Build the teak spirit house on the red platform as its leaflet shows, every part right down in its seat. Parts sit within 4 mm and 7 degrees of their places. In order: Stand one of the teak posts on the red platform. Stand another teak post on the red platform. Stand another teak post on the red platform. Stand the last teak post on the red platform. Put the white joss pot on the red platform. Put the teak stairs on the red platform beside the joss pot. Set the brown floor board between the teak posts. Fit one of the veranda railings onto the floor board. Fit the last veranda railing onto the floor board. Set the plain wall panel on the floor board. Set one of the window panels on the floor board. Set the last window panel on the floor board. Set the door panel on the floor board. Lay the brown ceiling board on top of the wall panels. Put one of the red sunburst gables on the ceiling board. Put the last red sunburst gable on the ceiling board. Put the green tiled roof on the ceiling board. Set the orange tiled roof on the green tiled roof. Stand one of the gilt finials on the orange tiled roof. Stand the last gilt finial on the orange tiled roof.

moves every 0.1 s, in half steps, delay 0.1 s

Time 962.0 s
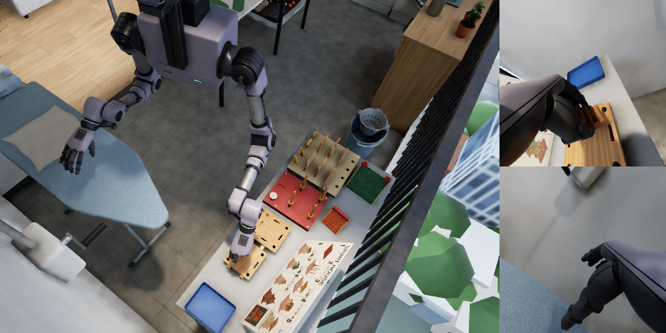C558 R356778423478591466480461410096t515488623i526605624m505606625r484606622l460602603e397770534 L511823357500600500530500595031t515477624i522431625m505431625r488458557l472460551e531770465

B457456550
B458458548
B462462544
B469469536
B476476528
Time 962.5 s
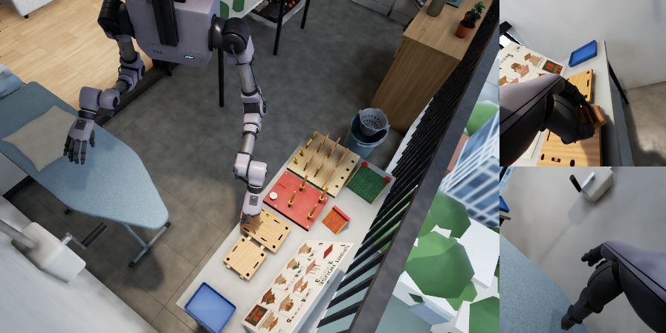C558 R355778434485591463496462408096t515488623i526605624m505606625r484606622l460602603e377770549 L520823397500600500513500599031t515477624i522431625m505431625r488458557l472460551e521770504

B485485518
hold
hold
hold
hold
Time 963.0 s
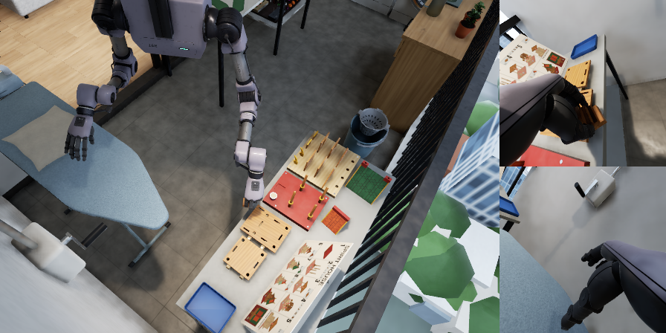C558 R355778435486591462500461408096t515488623i526605624m505606625r484606622l460602603e373770551 L521823405500600500509500600031t515477624i522431625m505431625r488458557l472460551e518770510

L498502502
hold
hold
hold
L519490516500508500500
L539482531500516500500
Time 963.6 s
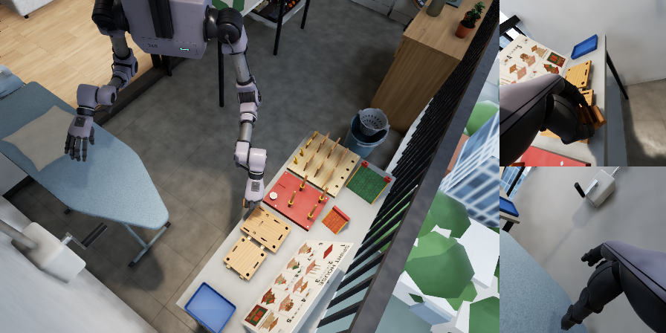C558 R355778436486591462500461408096t515488623i526605624m505606625r484606622l460602603e373770551 L521823405500600500509500600031t515477624i522431625m505431625r488458557l472460551e520770511

L565480544500524500500
L576482551500528500500
L582488551500530500500
L586498550500532502500
L586510550500532502500
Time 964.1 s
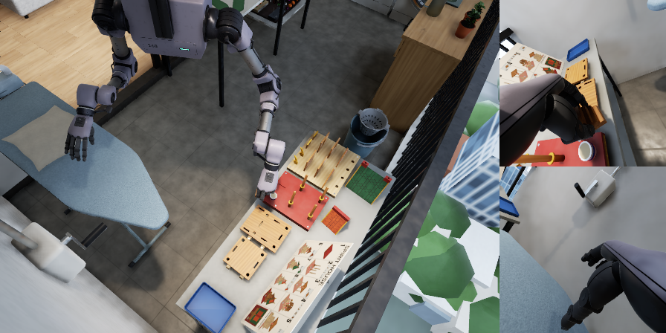C558 R355778436487591462501461408096t515488623i526605624m505606625r484606622l460602603e373770551 L542819419500600500536500593031t515477624i522431625m505431625r488458557l472460551e549754521

L584520549502530502500
L574536548502530500500
L559546541500526500500
L538548529500520500500
L519538514500514500500
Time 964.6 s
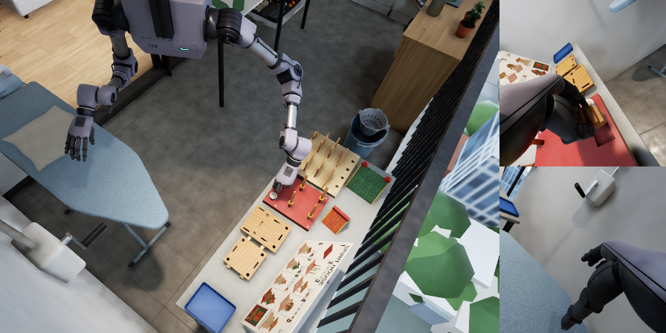C558 R355778436486591462500461408096t515488623i526605624m505606625r484606622l460602603e373770551 L559828430500600500556500583031t515477625i522431625m505431625r488458557l472460551e560744519

L506522504
L500508502
hold
hold
hold
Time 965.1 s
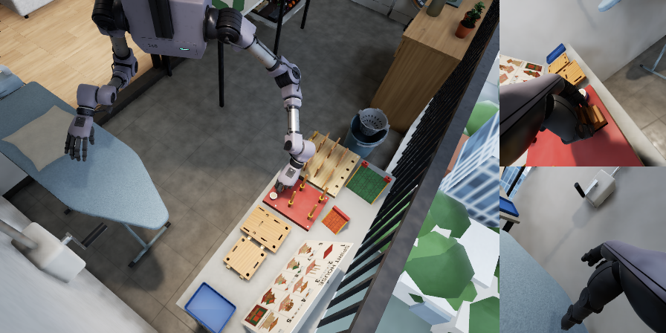C558 R355778436486591462500461408096t515488623i526605624m505606625r484606622l460602603e373770551 L560832431500600500560500580031t515477625i522431625m505431625r488458557l472460551e558746518

hold
hold
L500498498
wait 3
L502502500499500506500
L504502500499500512500
L506500501499500514500
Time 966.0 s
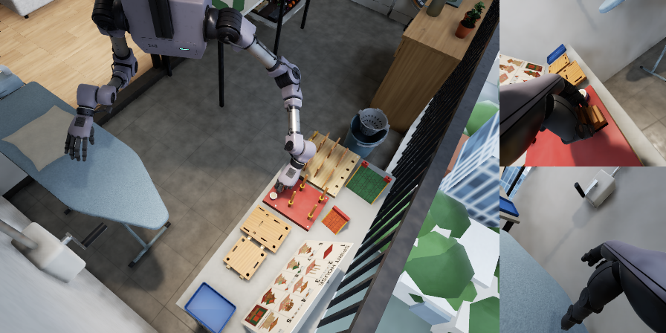C558 R355778436486591462500461408096t515488623i526605624m505606625r484606622l460602603e373770551 L560832431496600500560503580031t515477625i522431625m505431625r488458557l472460551e559745517

L506502501499502514500
L502506500
L500510500500500504500
L506508501
L512504501
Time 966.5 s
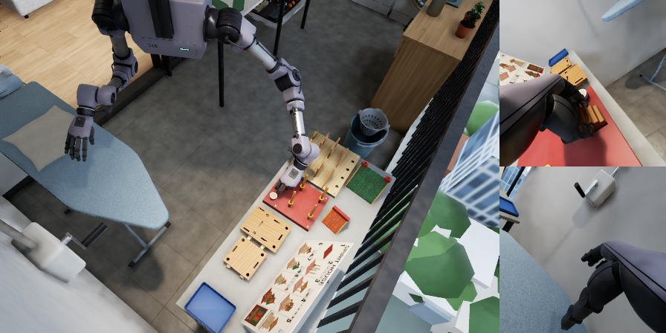C558 R355778436486591462501461408096t515488623i526605624m505606625r484606622l460602603e373770551 L561833431489599499560508580031t515477625i522431625m505431625r488458557l472460551e558746514

L508502501503500494500
L500504502503500488500
L494510501503500486500
L494510499501500484500
L496506500
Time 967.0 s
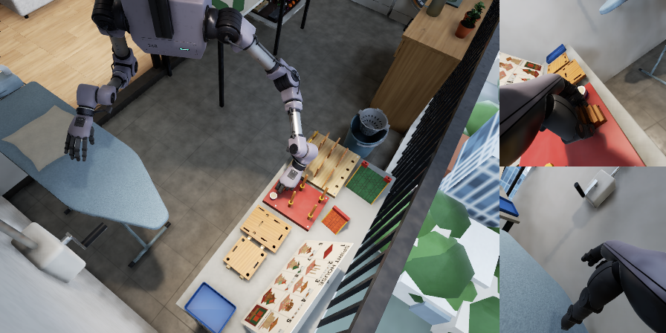C558 R355778436486591462500461408096t515488623i526605624m505606625r484606622l460602603e373770551 L561835431498600501560501580031t516477625i522431625m505431625r488458557l472460551e557747515

L498502502500500496500
hold
hold
L502502500t500487497i500507499m500507498r500499499
Lt500495499i500502499m500502499r500499500
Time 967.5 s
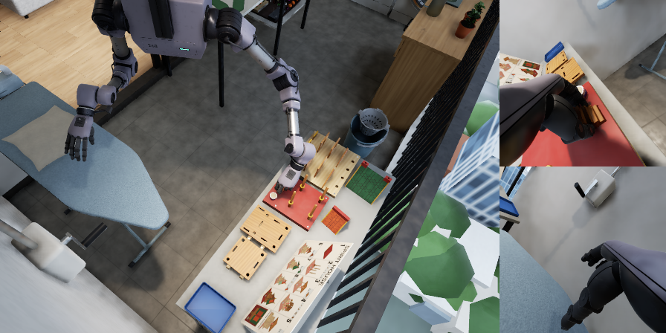C558 R355778436486591462500461408096t515488623i526605624m505606625r484606622l460602603e373770551 L561835431499600501561499580032t516477625i523430625m505430625r488457556l472460551e556748516

Lt500501500i500499500m500499500r500501500
Lr500501501
Lt500501500i500499500
Lt500501500m500499500
Lt500503500i500497500m500497500
Lt500506500i501494500m500492500r500501502l500501502
Lt500508500i501491500m500490500r500501505l500501504
Lt500510500i501490500m500490500r500501505l500501505
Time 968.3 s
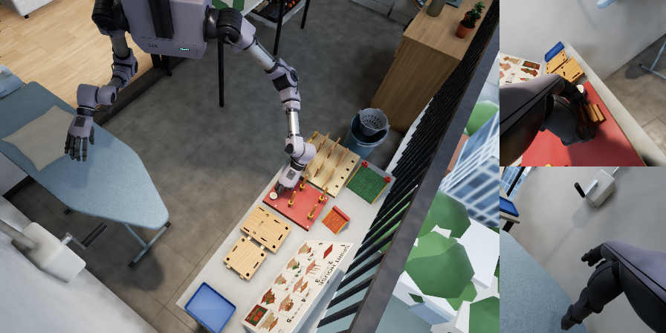C558 R355778436486591462500461408096t515488623i526605624m505606625r484606622l460602603e373770551 L561835431500600501560499580046t516484625i523423625m505422626r488459559l473461553e556748516

Lt499510500i501490500m500491500r500501506l500501505
Li501494500l500501504
Lr500500503
hold
L498496500r500500501l500500501
